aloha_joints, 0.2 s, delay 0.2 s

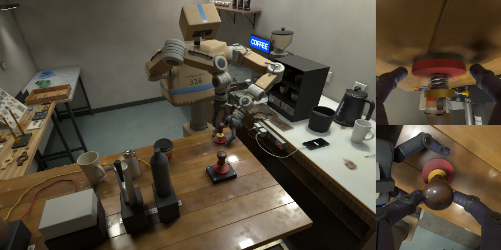R joints 123 2 -118 96 -59 30 -104, 374 -84 1215, 0 1 -100, 31 -95 -1, 35, tips 0 -26 146, 0 25 146. L joints 79 16 -102 95 -28 -3 -13, 375 -79 1118, 6 -74 -67, 100 8 0, 83, tips 0 50 146, 0 -50 147. Torso joints 723. Base. Camera 1134 -643 1829, -75 37 -55, 47 88 -5
[1.380, 0.276, -1.779, 1.659, -0.495, -0.057, -0.229, 0.66, 0.000, 0.050, 0.146, 0.000, -0.050, 0.147, 2.148, 0.030, -2.063, 1.676, -1.035, 0.526, -1.811, 0.27, 0.000, -0.026, 0.146, 0.000, 0.025, 0.146, 0.723, 0.000, 0.000, 0.000]

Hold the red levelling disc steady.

[1.379, 0.276, -1.779, 1.660, -0.494, -0.060, -0.229, 0.57, 0.000, 0.044, 0.146, 0.000, -0.045, 0.147, 2.144, 0.026, -2.066, 1.669, -1.033, 0.524, -1.813, 0.16, 0.000, -0.011, 0.141, 0.000, 0.002, 0.138, 0.723, 0.000, 0.000, 0.000]
